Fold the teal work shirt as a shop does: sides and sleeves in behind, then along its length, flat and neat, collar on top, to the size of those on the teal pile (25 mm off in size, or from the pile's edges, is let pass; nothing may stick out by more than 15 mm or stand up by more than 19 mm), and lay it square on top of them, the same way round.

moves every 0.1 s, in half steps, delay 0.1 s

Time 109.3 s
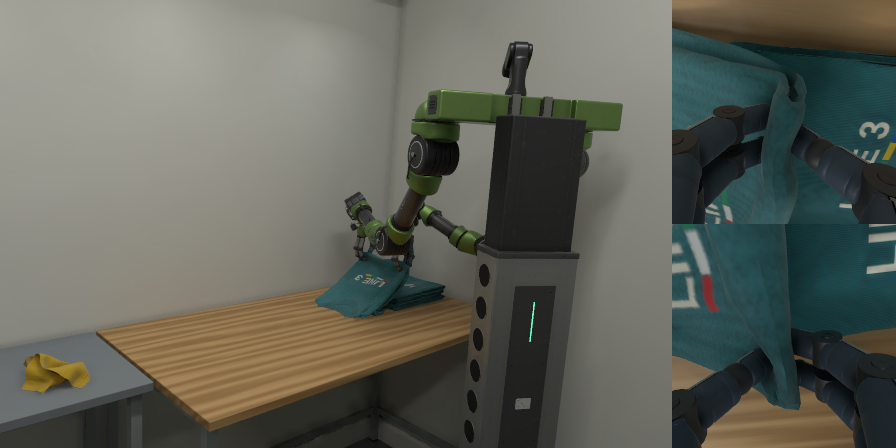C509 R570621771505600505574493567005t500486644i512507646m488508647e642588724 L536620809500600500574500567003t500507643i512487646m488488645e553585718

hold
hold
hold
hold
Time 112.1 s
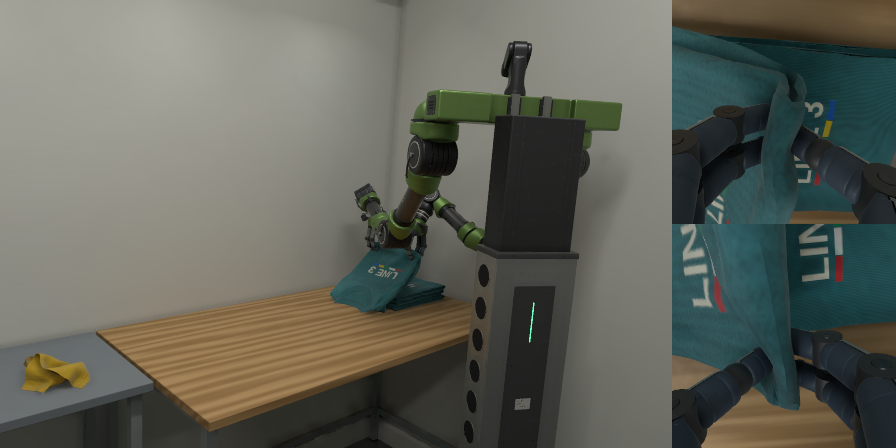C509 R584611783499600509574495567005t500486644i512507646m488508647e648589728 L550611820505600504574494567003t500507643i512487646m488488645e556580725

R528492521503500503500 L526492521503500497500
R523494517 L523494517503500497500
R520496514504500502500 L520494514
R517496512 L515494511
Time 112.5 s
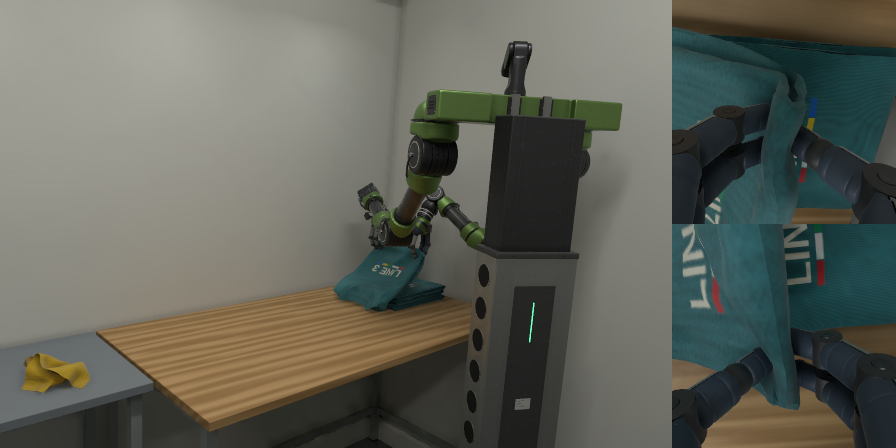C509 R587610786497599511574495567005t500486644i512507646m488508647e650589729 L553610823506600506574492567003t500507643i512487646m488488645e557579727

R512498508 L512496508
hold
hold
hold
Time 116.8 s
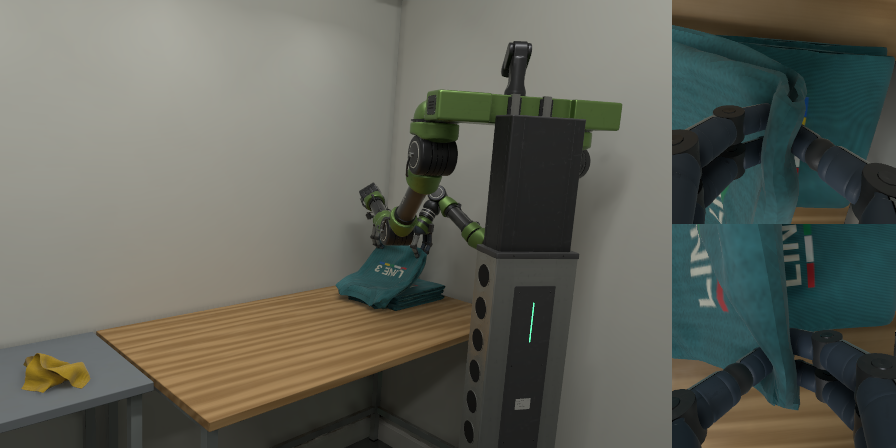C509 R589610787497599511574494567005t500486644i512507646m488508647e651589729 L555610825506600506574491567003t500507643i512487646m488488645e558578728

R513506506 L513504506
R514508508503502497500 L514506508
R517510510503502497500 L516510509
R519512511504502495500 L519512511502500501500
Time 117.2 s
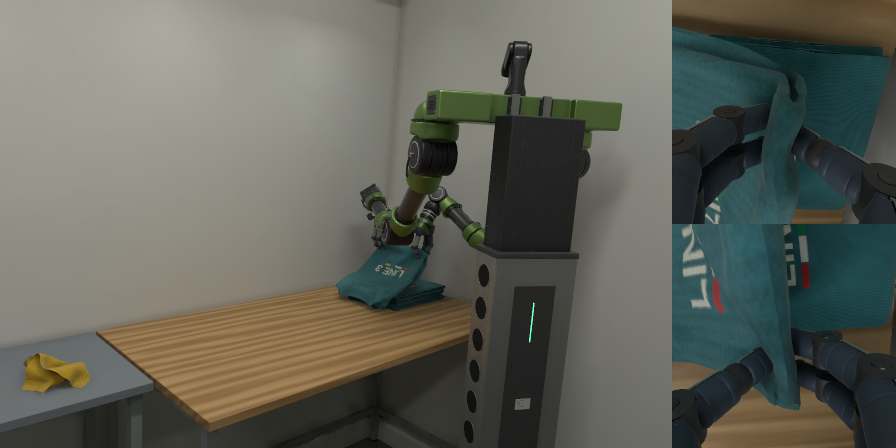C509 R590611788498599513574493567005t500486644i512507646m488508647e651590729 L556611826507600507573491567003t500507643i512487646m488488645e559578728

R520514514504500495500 L520514514
R522516514504500495500 L524514515504500500500
R523518517507500494500 L524516515
R524518515507502494500 L526520516504500500500
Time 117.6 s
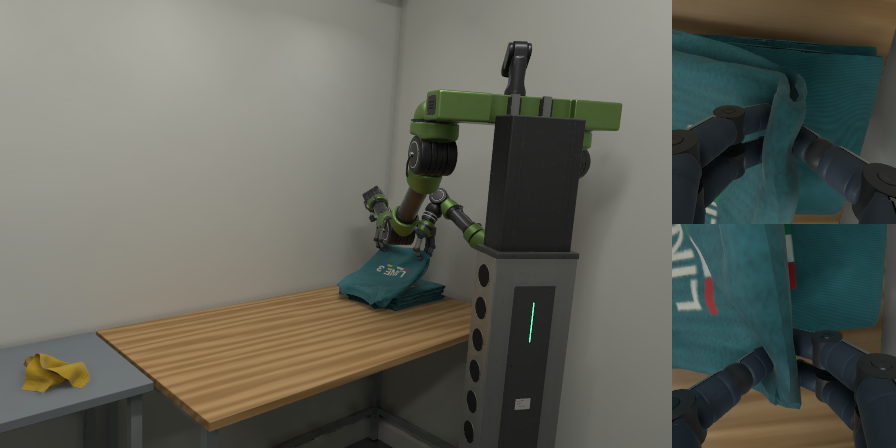C509 R593614791501599515574490566005t500486644i512507646m488509647e652590729 L559614828506600508573490567003t500507643i512487646m488488645e560578729

R524520515507502494500 L526520516504500500500
R524520515505502494500 L525522518
R523522517505500494500 L523520517504500500500
R523522517505500494500 L523522517
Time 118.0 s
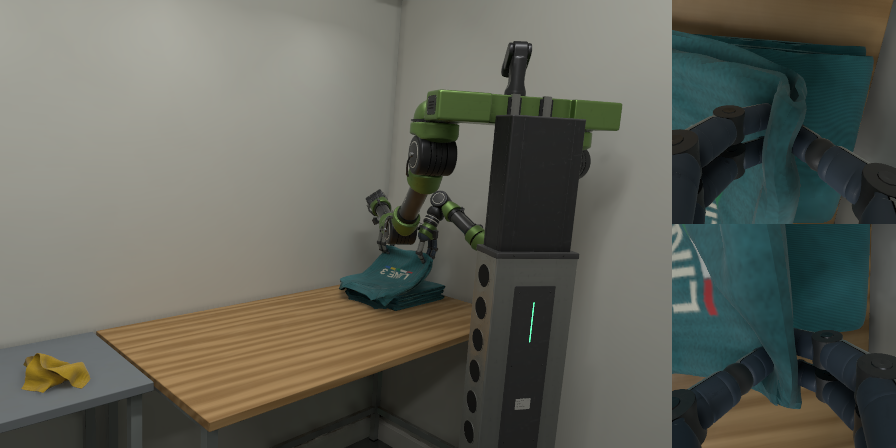C509 R597617794504598518574485565005t500486644i512507646m488509647e654591729 L563617831507599509573489567003t500507643i512487646m488488645e562577730

R523524517507500494500 L524522515504500500500
R521524516507502494500 L524522515
R521524516506502492500 L524522515
R521524516m500474486 L522524514503500499500
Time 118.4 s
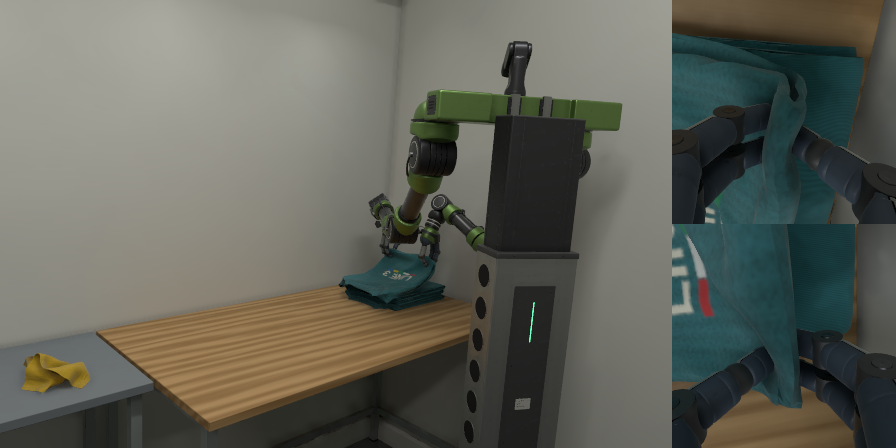C509 R600621797507598521574481565005t500487644i512507646m488509647e655591728 L566621834507599511573488567003t500507643i512487646m488488645e563576731

R521526516504500491500 L519524515
R519526515503500493500 L519526515503500499500
R520526514504500491500 L519526515
R520526514505500494500 L520528514
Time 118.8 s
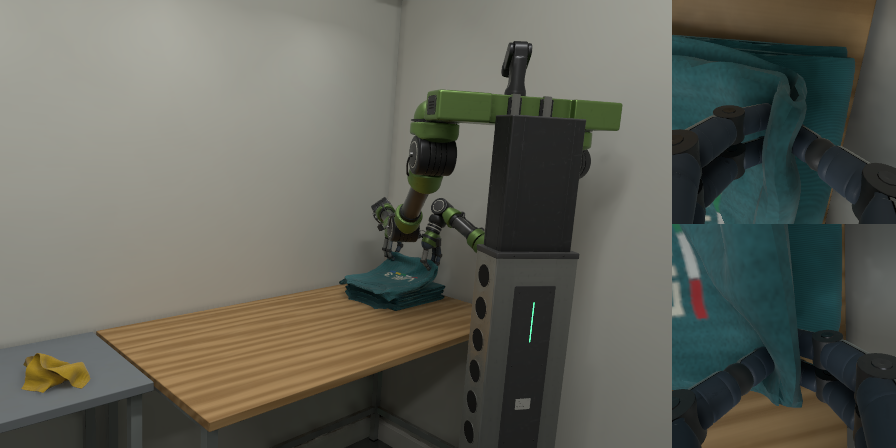C509 R603625799512597522573476564005t500487644i512508646m488509647e655591728 L569625837507599512573487567003t500507643i512487646m488488645e564575732

R520528514505502494500 L520526514504500502500
R518528513505502494500 L518526513
R517528512503500493500 L517526510
R515528511503500493500 L515526511
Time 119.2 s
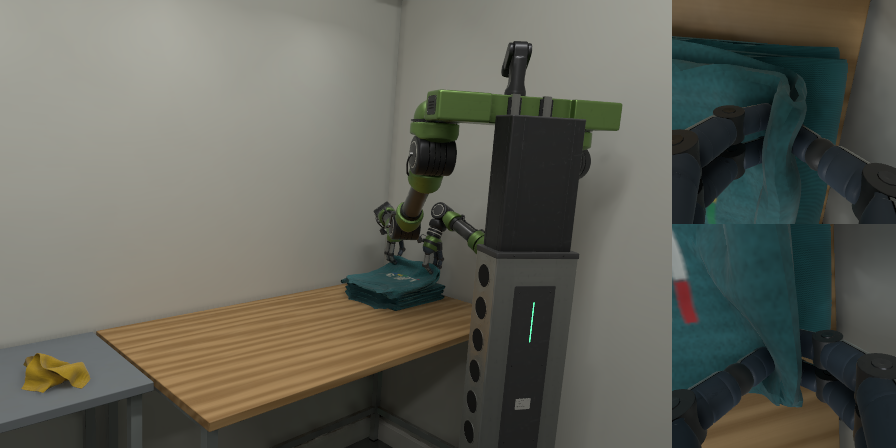C509 R606630802515596524572472563005t500487644i512508646m488509647e656591728 L572629839506599513573487567003t500507643i512487646m488488645e565573734

R513526510502500495500 L516526509503500499500
R511524509502500495500 L514524508
R510520507 L513520506504500502500
R508518506502500496500 L511518505
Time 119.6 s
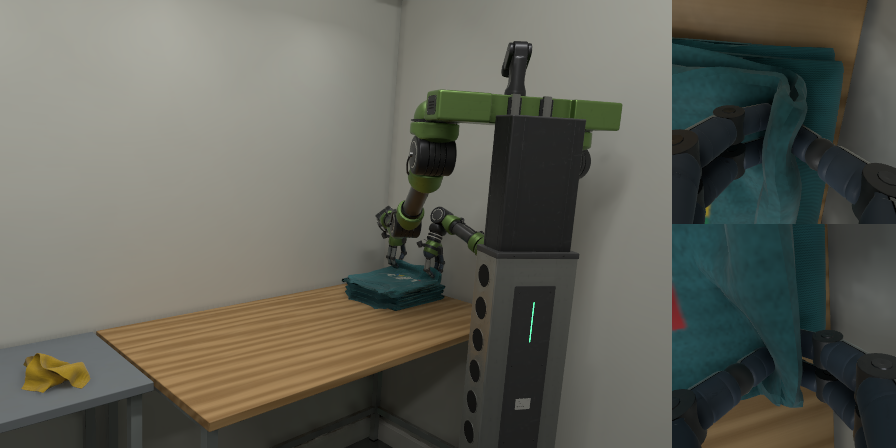C509 R608634804519595525571469563004t500487644i512508646m488509647e656591728 L574634841507599514573486566003t500507643i512487646m488488645e566571736

R509516504 L507516503
R507514503 L505514502
R505510502501500498500 L504510502
R504508502 L504506500
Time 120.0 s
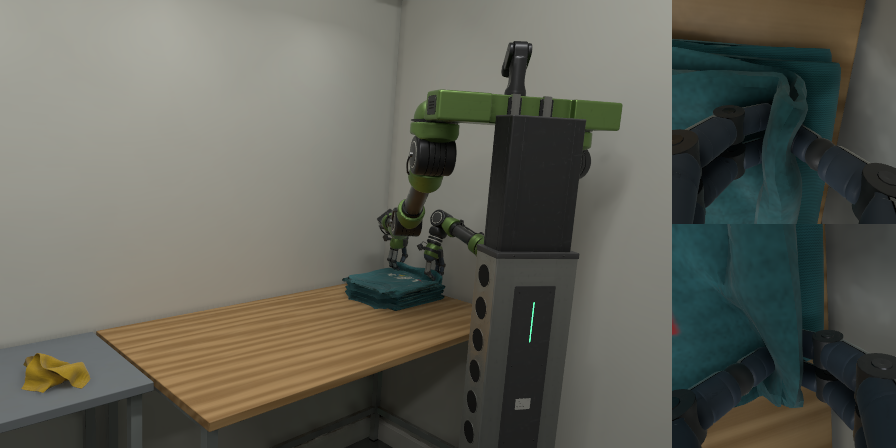C509 R609637805520595526571468563004t500487644i512508647m488509647e656591729 L575636842506599514574486566003t500507644i512487646m488488645e567570737

hold
L503500499
hold
hold
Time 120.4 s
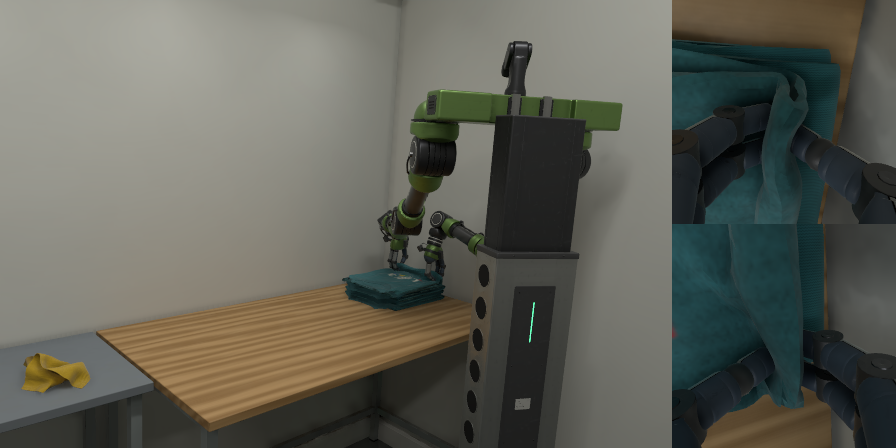C509 R609637805520595526571468563004t500487644i512508647m488509647e656591729 L575637842506599515574486566003t500507644i512487646m488488645e567570737

hold
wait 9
R501498498 L500496496
R500494496 L498494495
R496490494 L494490493
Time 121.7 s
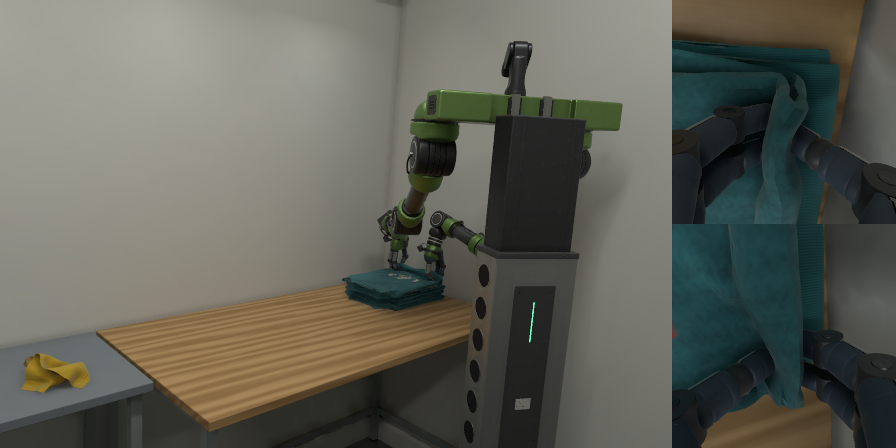C509 R609637805520595526571468563004t500487644i512508647m488509647e656591729 L575637842506599515574486566003t500507644i512487646m488488645e567570737

R493486492499500502500 L493486490
R490482489498500504500 L490480489
R488478488498500505500 L489478486498500499500
R485474484498500505500 L485472484
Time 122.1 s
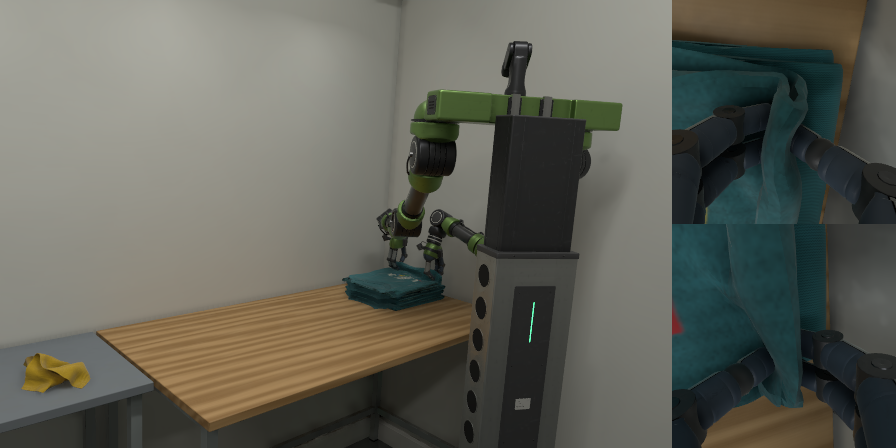C509 R608635804519595525571469563004t500487644i512508647m488509647e656591728 L574635841506599514574486566003t500507644i512487646m488488645e566572735

R483470484496500505500 L482468481
R480466482495500506500 L480466480497500501500
R479466479495500506500 L479466479497500501500
R479464479497500507500 L477466478
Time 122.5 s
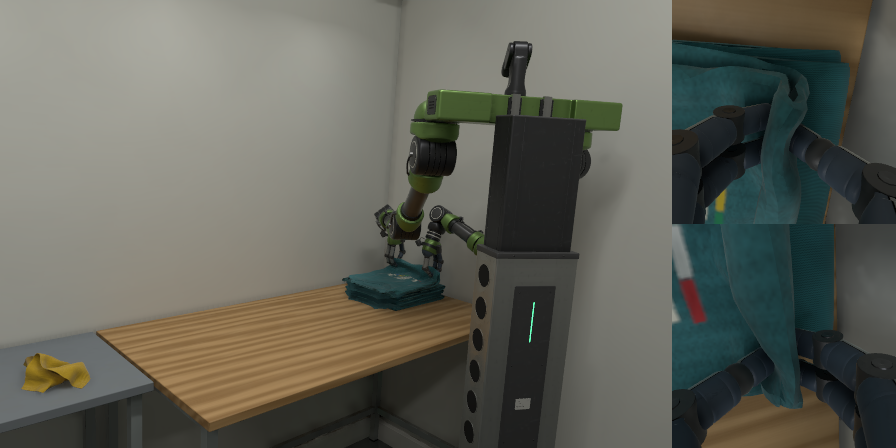C509 R605630801516596523572473564004t500487644i512508647m488509647e655591729 L571630839506599513574487567003t500507643i512487646m488488645e565574733

R479464479496500509500 L475464478497500501500
R477464478496498509500 L475464478
R478466477494498508500 L478466477497500501500
R478466477494498508500 L478466477
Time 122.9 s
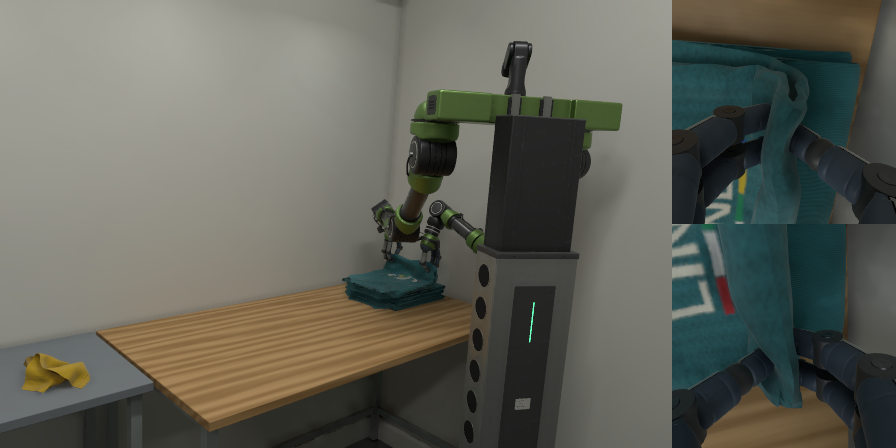C509 R601625798511597521573478565005t500487644i512508646m488509647e654591729 L567625835505599512574488567003t500507643i512487646m488488645e564576731

R478466477494500508500 L478466477497500501500
R477466478494500508500 L476466476
R478468477494500508500 L476466476497500501500
R478468477494500508500 L476466476
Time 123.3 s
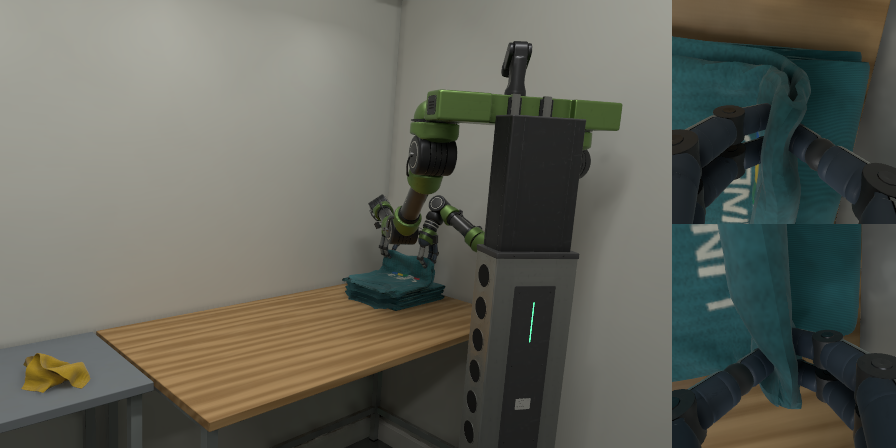C509 R597620795507598518574483565005t500487644i512508646m488509647e653590729 L563620832505599511574489567003t500507643i512487646m488488645e562578729

R476468476493498510500 L476466476
R476468476494498508500 L476468476497500501500
R477470478496498509500 L476470476
R479472479496500509500 L479472479
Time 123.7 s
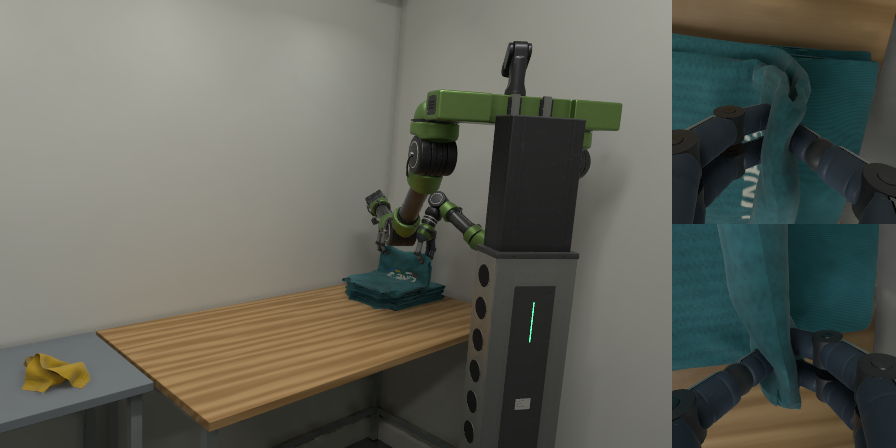C509 R593616791503599515574488566005t500487644i512507646m488509647e652590729 L559615829504599510574490567003t500507643i512487646m488488645e560579728

R482474481497500507500 L480474480
R486478483495500506500 L483478484498500499500
R489482486 L487482485
R492486490 L490486489
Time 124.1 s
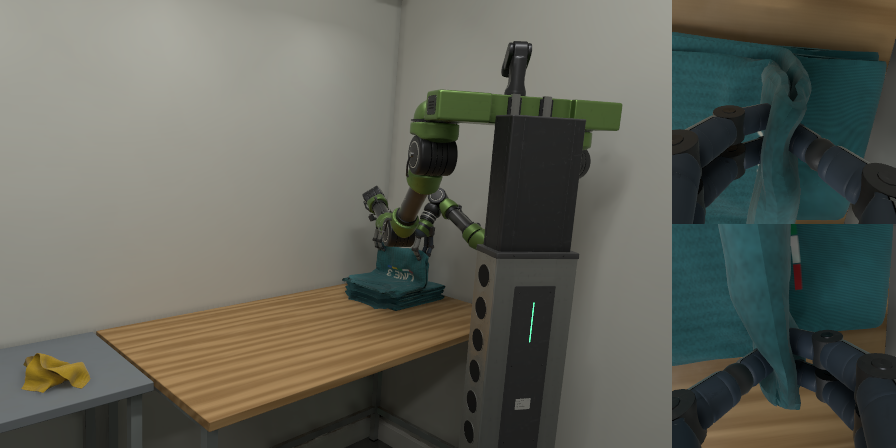C509 R590612789499599513574492567005t500486644i512507646m488509647e651589729 L556612826504599509574491567003t500507643i512487646m488488645e559579727

R493490492498500504500
R496494494 L498494495
L500496496
hold
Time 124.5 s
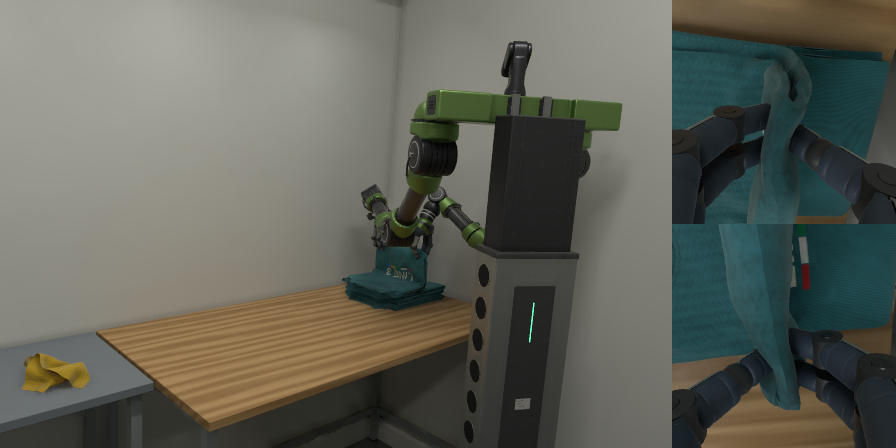C509 R589611788498599512574493567005t500486644i512507646m488509647e651589729 L555611825505600509574491567003t500507643i512487646m488488645e559579727

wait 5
Re500490500 Le501488503
Re501484498 Le502482501
Re504478495 L501500498e501476498
Re505474494 Le501472498
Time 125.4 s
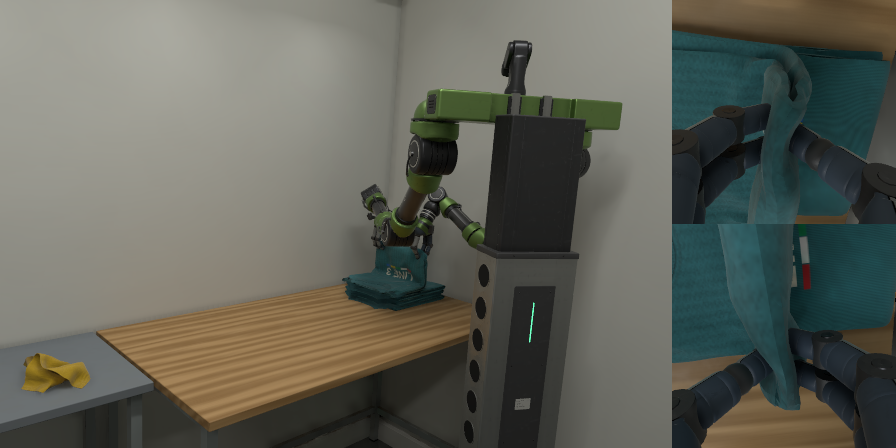C509 R589611788498599512574493567005t500486644i512507646m488509647e651588729 L555611825505600509574491567003t500507643i512487646m488488645e559577727

Re505470494 Le501468498
Re506466492 Le502462496
R502502496e507460490 Le502458496
Re509456491 Le502452496
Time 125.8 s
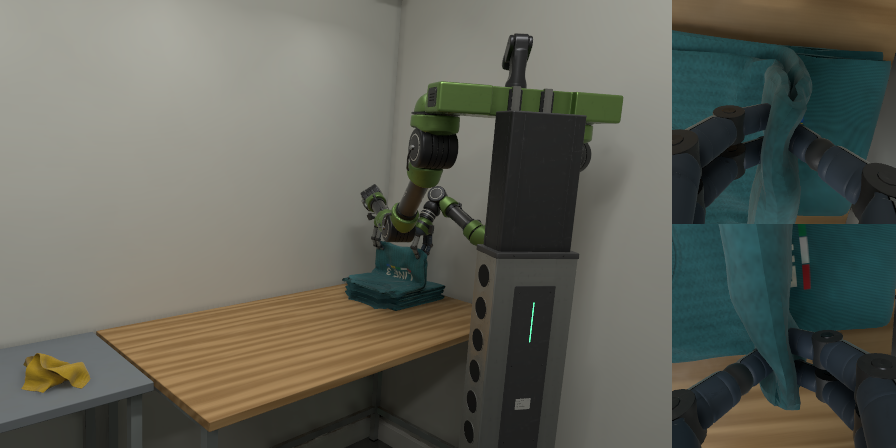C509 R589611788498599512574493567005t500486644i512507646m488509647e652583727 L555611825505600509574491567003t500507643i512487646m488488645e559573725

Re509452491 Le502448496
R503500499e506448492 Le501444498
Re506446492 Le501442498
Re505446494 Le502440501
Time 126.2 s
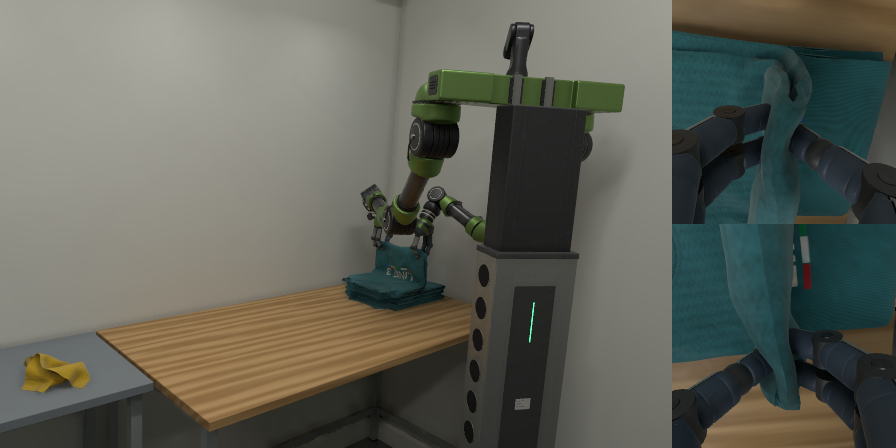C509 R589611788498599512574493567005t500486644i512507646m488509647e654576725 L555611825505600509574491567003t500507643i512487646m488488645e559565724

Re505446494 Le502440501
Re504444495 Le501440503
R501498498e503444497 Le500438504
Re502444496 Le499436506
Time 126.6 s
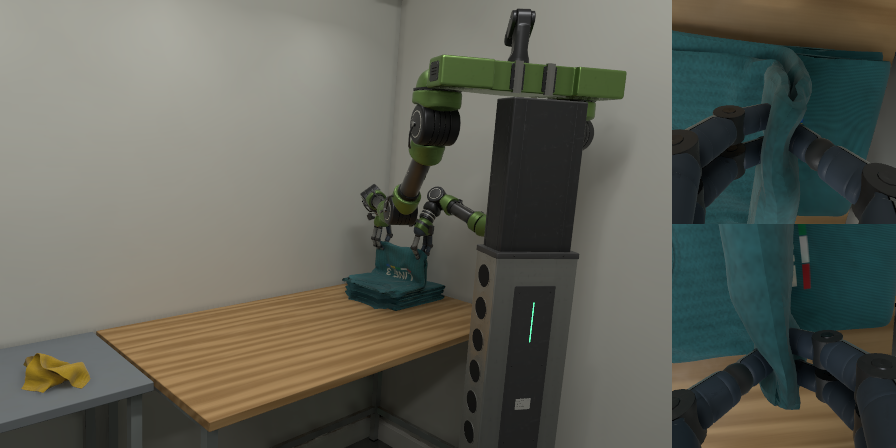C509 R589611788498599512574493567005t500486644i512507646m488509647e655567724 L555611825505600509574491567003t500507643i512487646m488488645e559556724

Re501442498 Le499434508
Re501442498 Le500432511
Re500442500 Le499432513
Re499448502 L503496497e499436513
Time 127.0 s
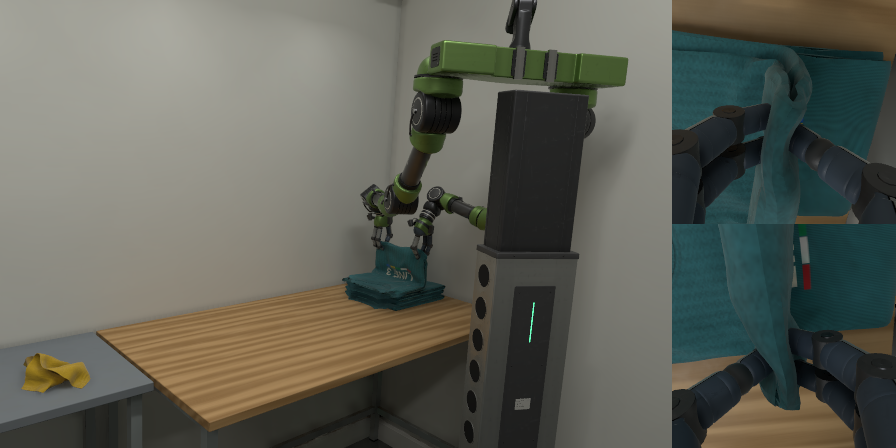C509 R589611788498599512574493567005t500486644i512507646m488509647e655559723 L555611825505600509574491567003t500507643i512487646m488488645e559546725

Re499454502 Le498442514
R503496497e498460504 Le498450514
Re498466504 Le498456514
hold
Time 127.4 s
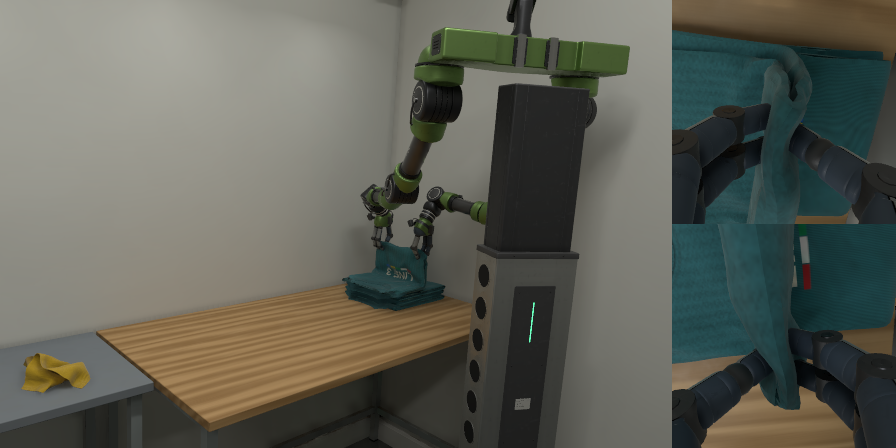C509 R589611788498599512574493567005t500486644i512507646m488509647e655552723 L555611825505600509574491567003t500507643i512487646m488488645e559539726

R501496498e496478505 Le498472510
hold
hold
hold
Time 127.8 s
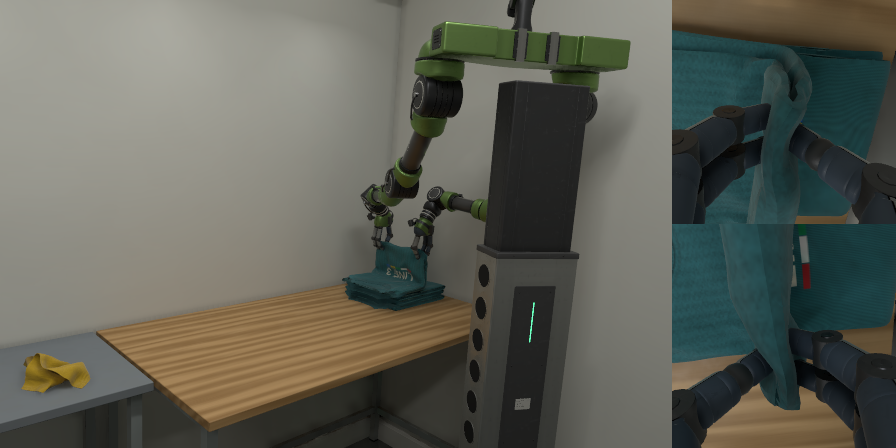C509 R589611788498599512574493567005t500486644i512507646m488509647e655550723 L555611826504600509574491567003t500507643i512487646m488488645e559536727

hold
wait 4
R502496496 L500494496
R500494496 L498492495
R496490494 L495490491
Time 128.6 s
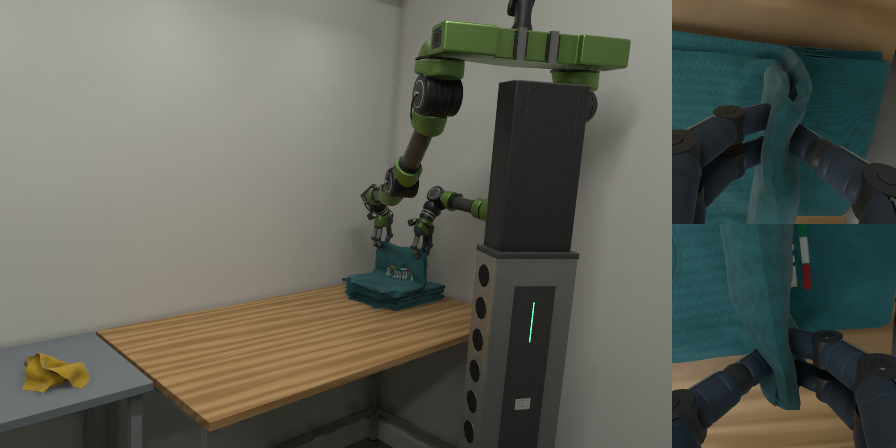C509 R589611788498599512574493567005t500486644i512507646m488509647e655550723 L555611825505600509574491567003t500507643i512487646m488488645e559536726

R493488490 L493486490
R492484490498500499500 L492484490
R490482489497500501500 L490480489
R486478487 L487478485
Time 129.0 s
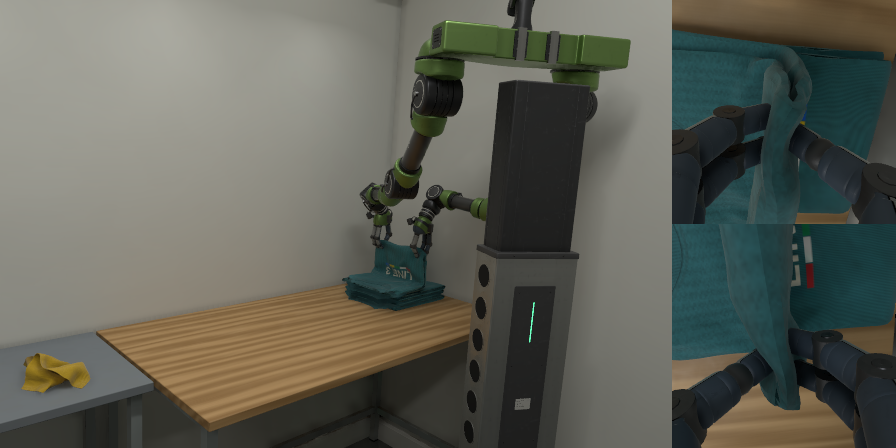C509 R588609787498599512574494567005t500486644i512507646m488509647e655550723 L554609824505600509574491567003t500507643i512487646m488488645e558537725

R485476484497500501500 L485474484
R482472481497500501500 L482472481497500501500
R480470480496498500500 L481470478
R479468477495498502500 L479466477
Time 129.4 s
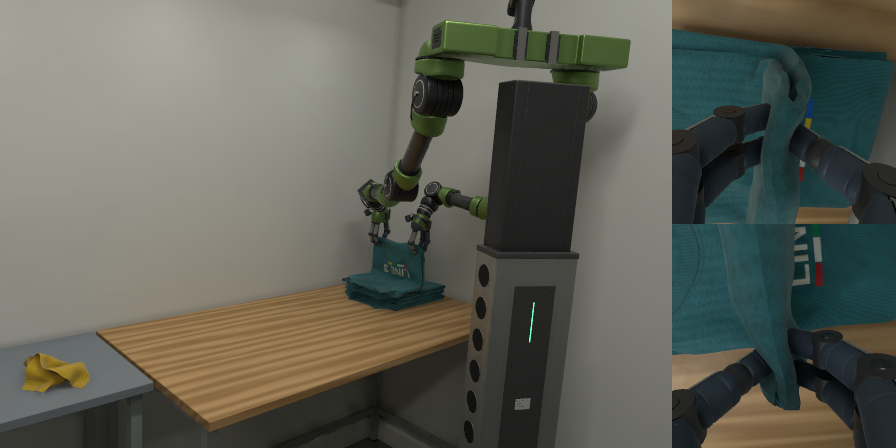C509 R585606785498599510574495567005t500486644i512507646m488509647e654550723 L551605822504600508574491567003t500507643i512487646m488488645e558539722

R478464477 L478464477
R474462475495500502500 L475462473
R473460472495500502500 L473460472
R473460472495500502500 L471458472
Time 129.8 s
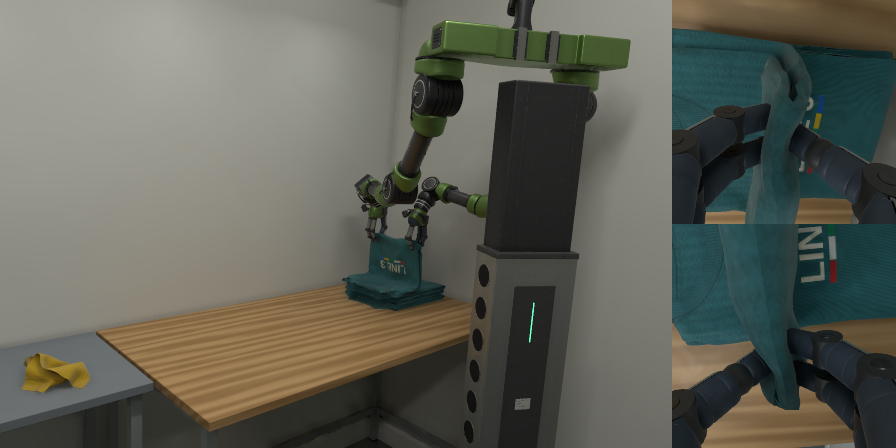C509 R581600781497600507574497567005t500486644i512507646m488509647e652549723 L547600818504600508574492567003t500507643i512487646m488488645e557541719

R473460472495500502500 L471458472498500499500
R473460472495500502500 L471458472
R471460472495500502500 L473458472
R473460472495500502500 L473460472
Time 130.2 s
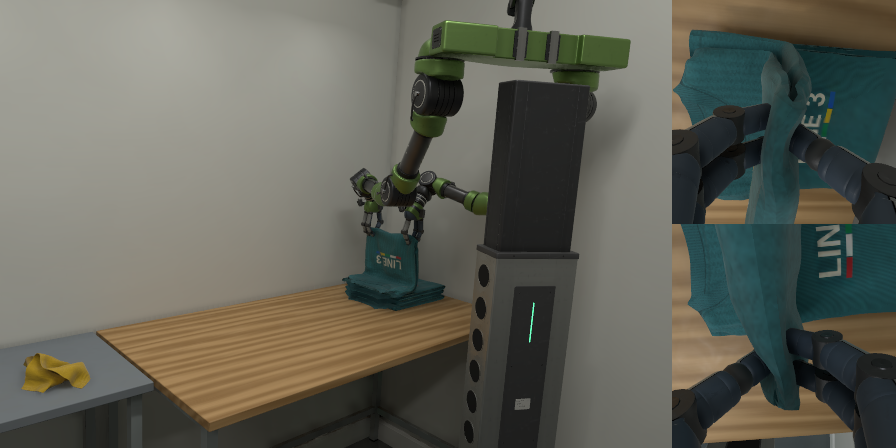C509 R576594777496600505574500567004t500486644i512507646m488509647e650548723 L542594814505600507574492567003t500507643i512487646m488488645e555543716

R474460471495500502500 L474460471
R474460471495500502500 L472460470501500498500
R474458471497500503500 L474458471
R474458471496498505500 L474456471
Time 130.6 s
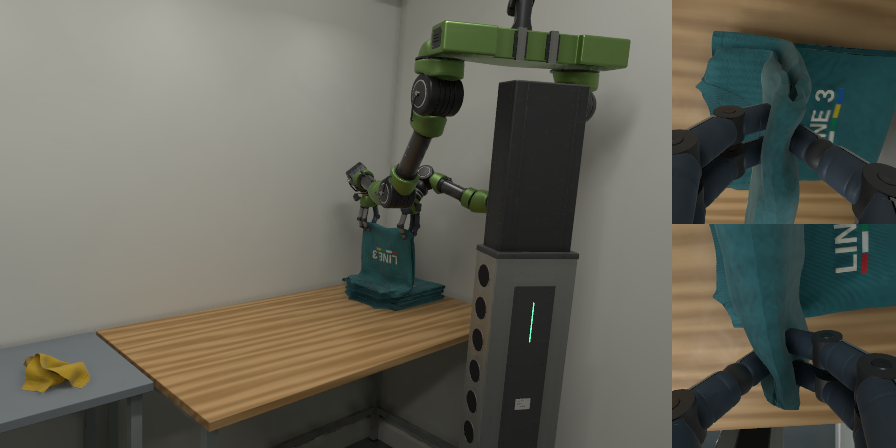C509 R572588773495600502574502567004t500486644i512507646m488508646e648547722 L538588810505600507573491567003t500507643i512487646m488488645e554544714

R472458470 L474456471499500497500
R474456471496500505500 L474456471
R473456472494500504500 L471456472
R474458471 L472458470501500498500
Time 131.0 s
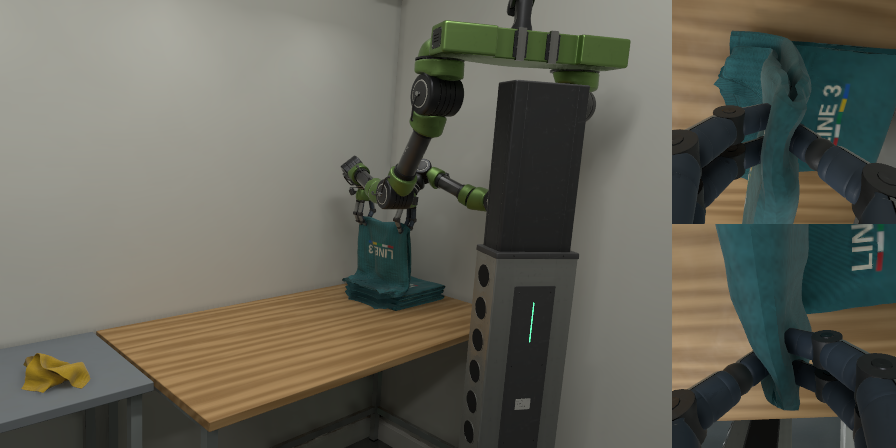C509 R567581768493600500573505568004t500486644i512507646m488508646e645547722 L533581805506600507573490567003t500507643i512487646m488488645e552545712

R472460470 L474458471
R472460470497500503500 L472460470501500498500
R472462470496500505500 L472462470
R473464468 L470464469501502498500
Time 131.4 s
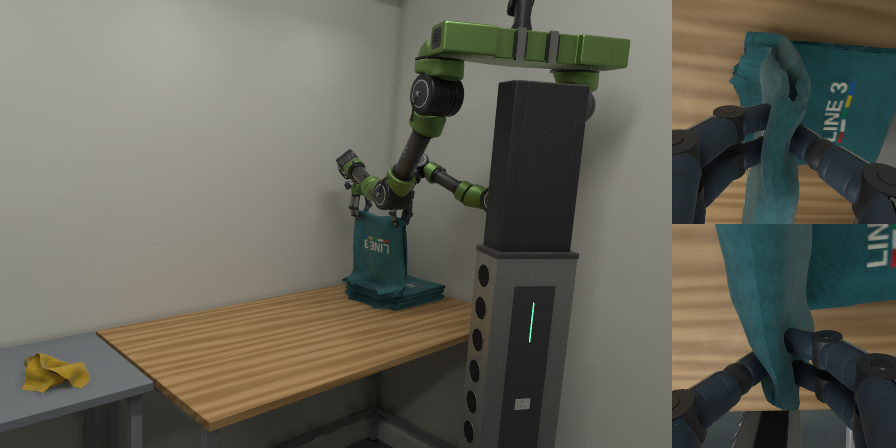C509 R562576764492600498573507568004t500486644i512507646m488508646e643545722 L528576802507599508573489567003t500507643i512487646m488488645e550545711

R473468468496500505500 L471466467501500498500
R473472468496500505500 L471470467501500498500
R470476469 L471474467499500497500
R472478470497500503500 L472478470
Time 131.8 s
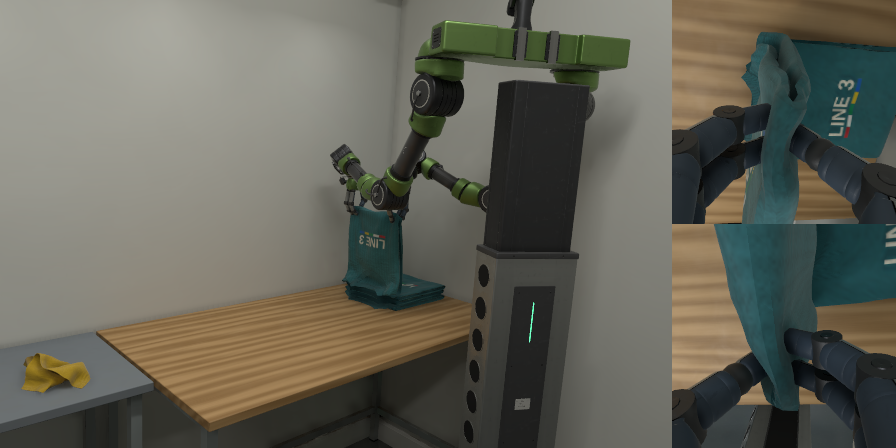C509 R558572760490599496573510567004t500486644i512507646m488508646e640544722 L523571797508599508573488567003t500507643i512487646m488488645e547545709

R474480471497500503500 L472480470501500498500
R475484473 L475484473
R477486474497500503500 L477486474501500498500
R480490476 L480488476
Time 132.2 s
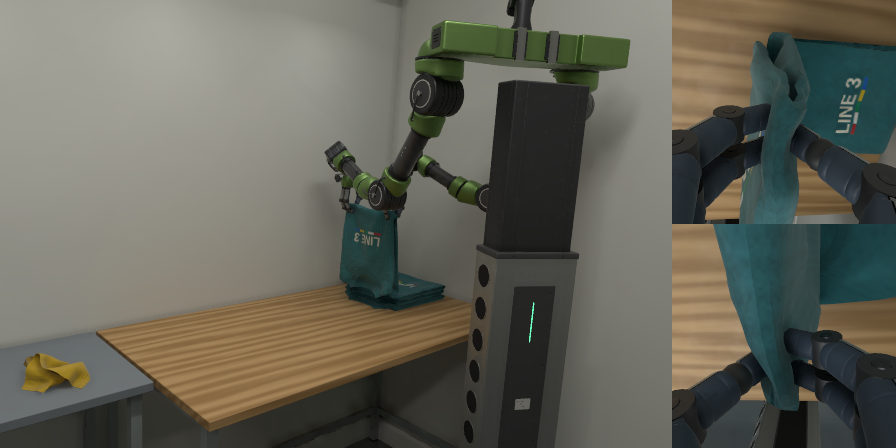C509 R553569756489599495573512567004t500486645i512507646m488508646e638543721 L519569793509599508573488567003t500507643i512487646m488488645e545545708

R483490479498500504500 L483490479
R487492481 L486490483
R488492483 L488492483
R491494487499500502500 L491492487503500499500
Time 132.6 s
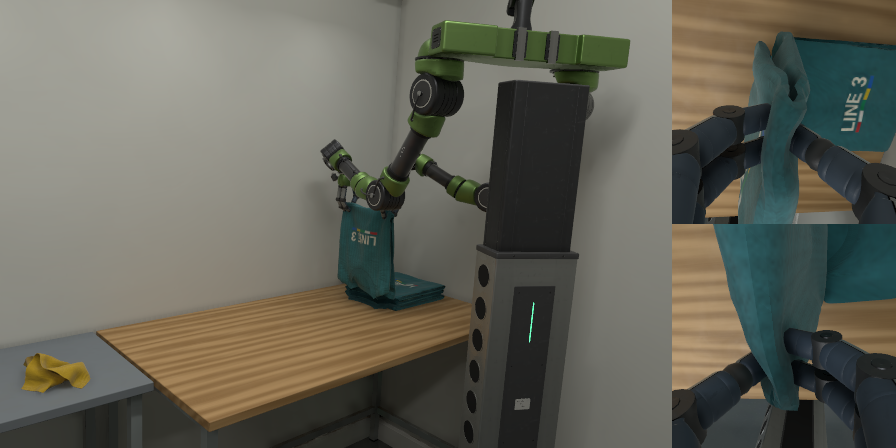C509 R550568753488599494573513567004t500486645i512507646m488508646e637543720 L516568790510599508573487567003t500507643i512487646m488488645e544545707

R493496490 L493494490
hold
L500498496500500500500
hold
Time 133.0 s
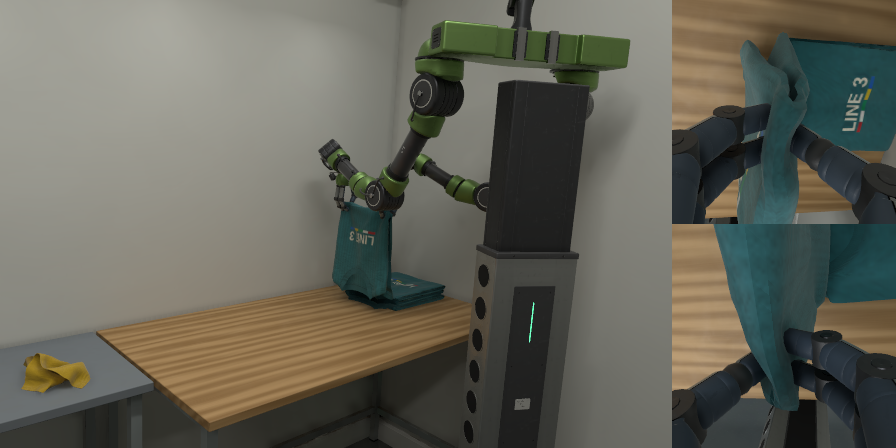C509 R549568752488599494573513567004t500486645i512507646m488508646e636543720 L515567789510599509573486567003t500507644i512487646m488488645e543545706

L503498497
hold
hold
hold
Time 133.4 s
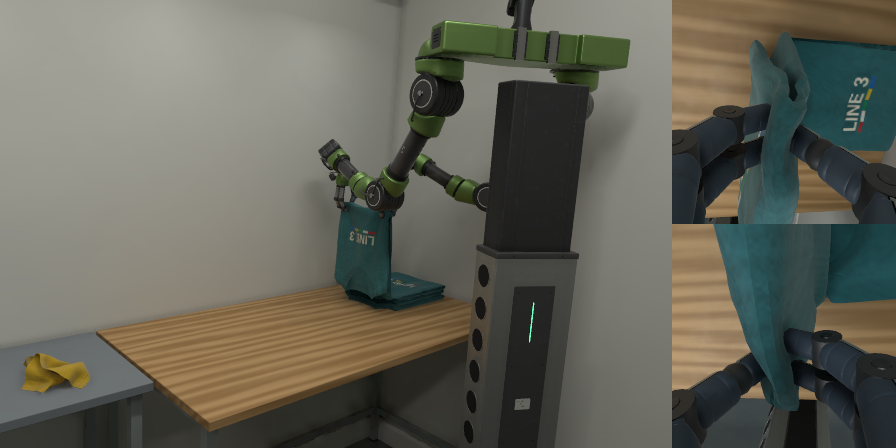C509 R549568752488599493573513567004t500486645i512507646m488508646e636543720 L515568789510599509573487567003t500507644i512487646m488488645e544545706

hold
hold
hold
hold
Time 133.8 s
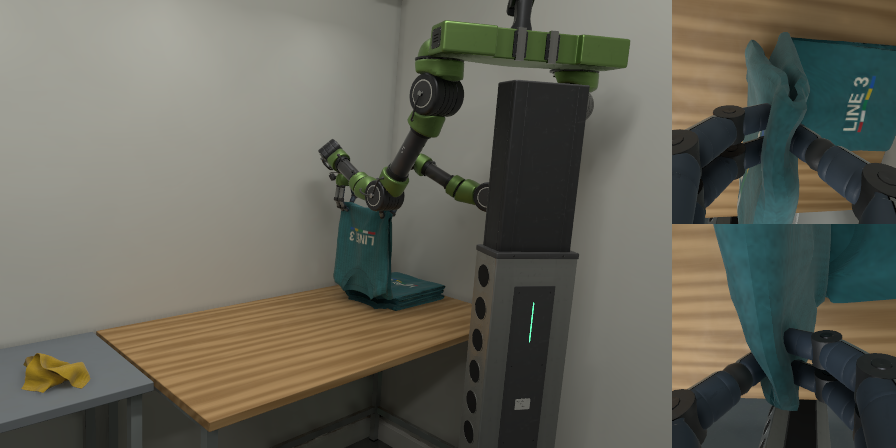C509 R549568752488599493573513567004t500486645i512507646m488508646e636543720 L515568789510599509573487567003t500507644i512487646m488488645e544545706

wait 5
R503494497 L503494497
R503492497 L502492496
R502488496 L502486496
R500484496 L500484496
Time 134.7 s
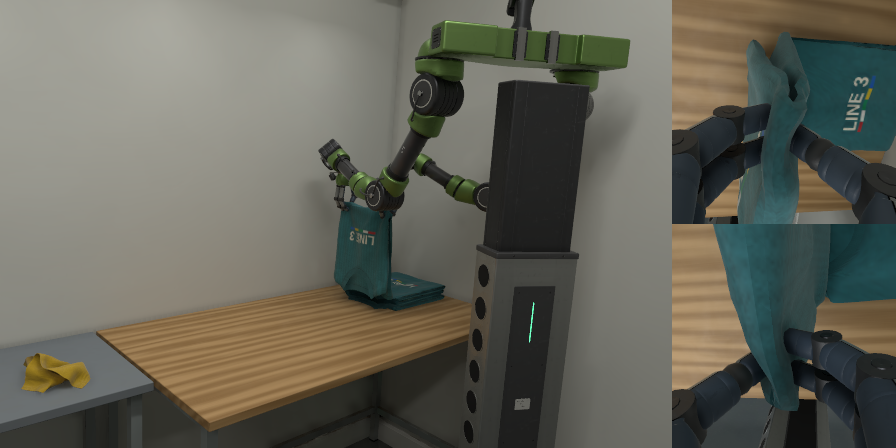C509 R549568752488599493573513567004t500486645i512507646m488508646e636543720 L515567789510599509573487567003t500507644i512487646m488488645e543545706

R500482496 L500480496
R500480496 L500480496
R500482496 L500482496
R500486496 L502486496
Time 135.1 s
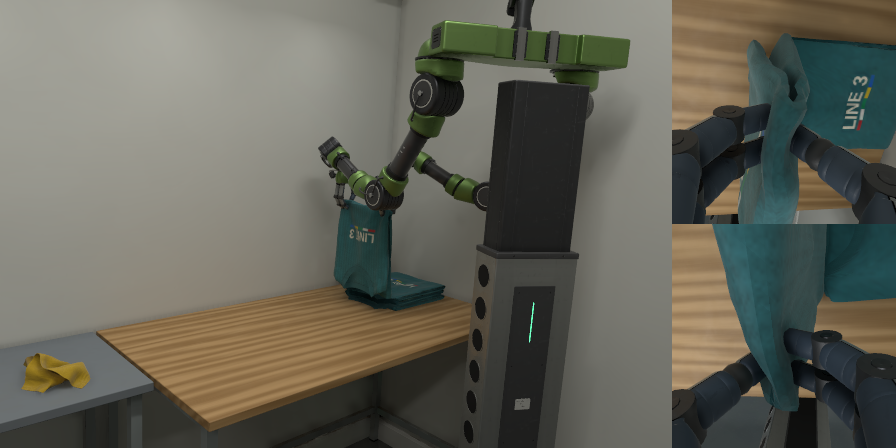C509 R548565752488599494573513567004t500486645i512507646m488508646e635542721 L514565789510599509573487567003t500507643i512487646m488488645e543545707

L502490496
hold
R503496497
hold
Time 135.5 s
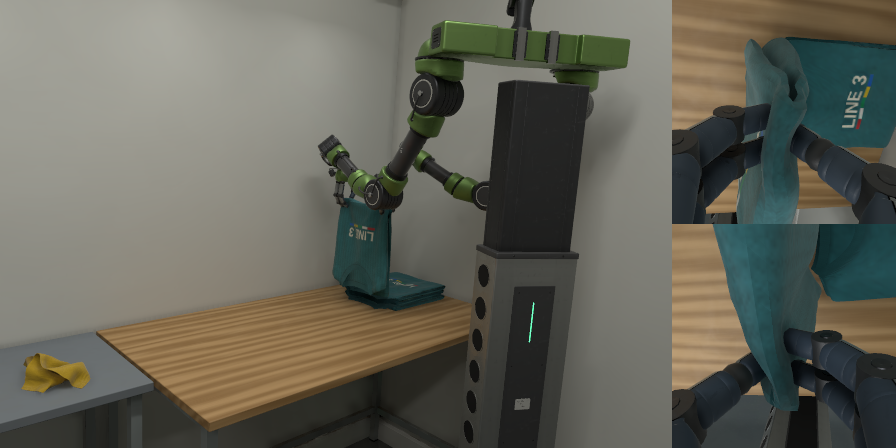C509 R548564751488599494573513567004t500486645i512507646m488508646e635542721 L514563789510599509573487567003t500507644i512487646m488488645e543544707

hold
hold
hold
hold
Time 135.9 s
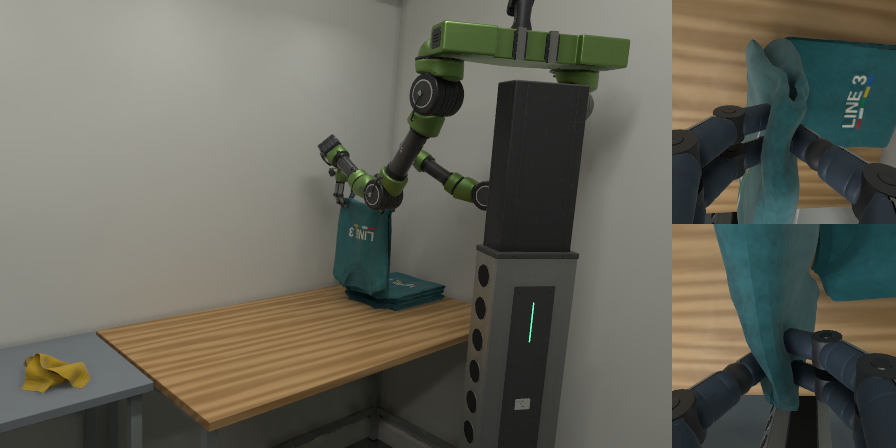C509 R548564751488599494573513567004t500486645i512507646m488508646e635542721 L514563789510599509573487567003t500507644i512487646m488488645e543544707

hold
hold
hold
hold
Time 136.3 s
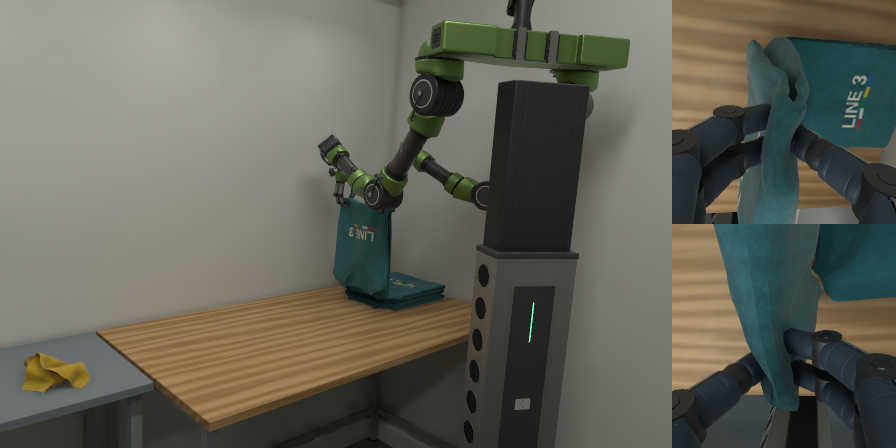C509 R548564751488599493573513567004t500486645i512507646m488508646e635542721 L514563789510599509573487567003t500507644i512487646m488488645e543544707

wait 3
R502500496 L502500496
R500502496 L500502496
R499506493 L499504493
R497508492499500502500 L497506492
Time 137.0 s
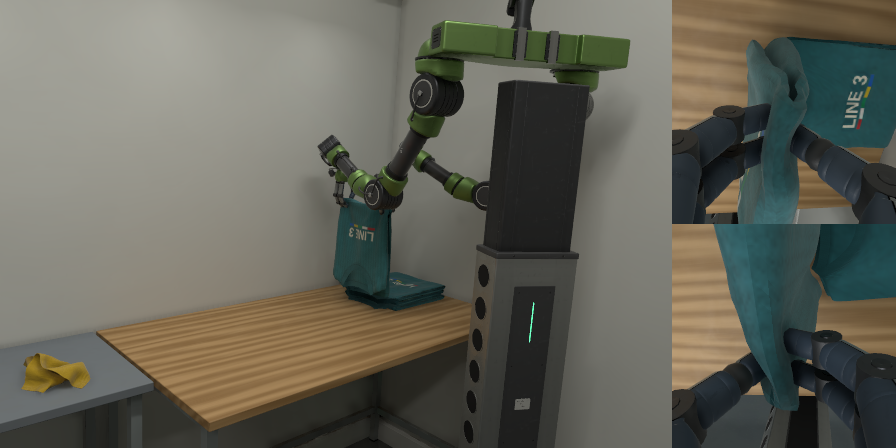C509 R548565751488599493573513567004t500486645i512507646m488508646e635542720 L514564788510599509573487567003t500507644i512487646m488488645e542545707

R498510490 L496510489
R496514489 L496514489
R497516492499500502500 L498516490
R499520493 L499518493
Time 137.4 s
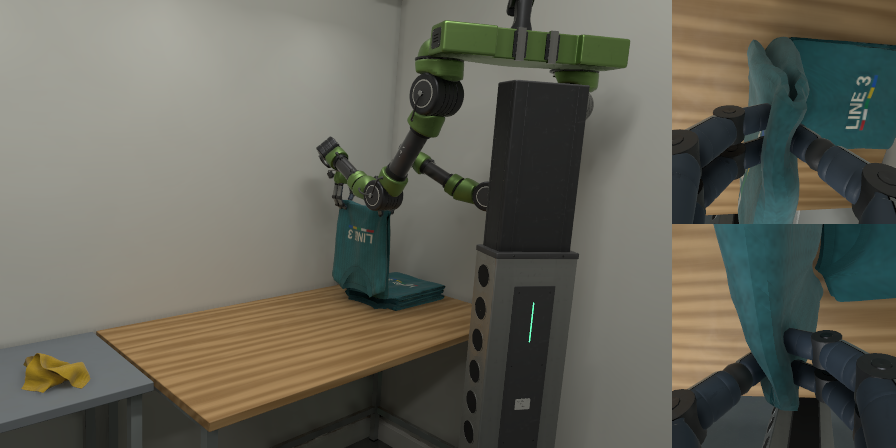C509 R547567750487599493573514567004t500486645i512507646m488508646e635542720 L513566787510599509573487567003t500507643i512487646m488488645e543545706

R503522497 L503522497
R508524501 L507524503
R514526508 L514528508
R518528513501500498500 L518528513
